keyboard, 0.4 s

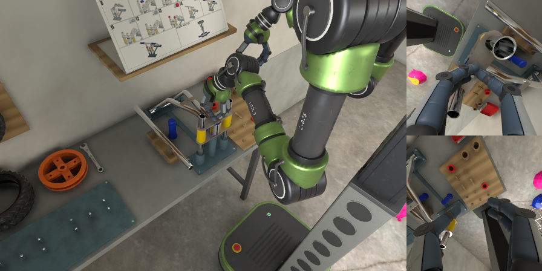R 206 656 915, 0 100 0, 98 0 20, 48, tips 0 -33 145, 12 32 146, -12 32 146. L 67 730 701, 1 100 -1, -90 2 43, 0, tips 0 11 145, 12 0 144, -12 -12 147. Base. Camera 960, 3 77 64, 100 -4 0

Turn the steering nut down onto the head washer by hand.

L> e6 z2 thumb 0 8 2 index 0 -4 1 middle 0 -10 3
